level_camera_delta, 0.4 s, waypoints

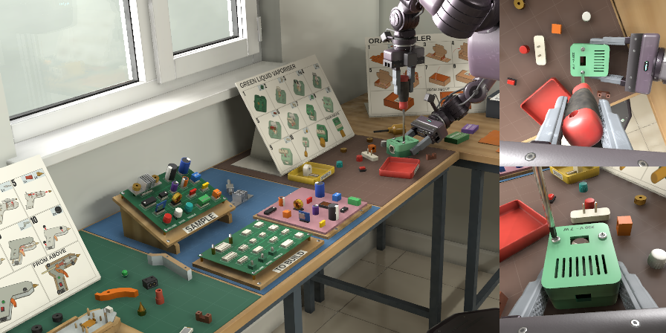R 440 721 1982, -81 45 -38, -42 1 91, 66. L 421 526 1952, 1 100 0, 94 0 35, 33. Base. Camera 1478, -2 36 93, 100 6 0

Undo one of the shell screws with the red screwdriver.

R500500500500500500490 L503500500501601500490 B500500500
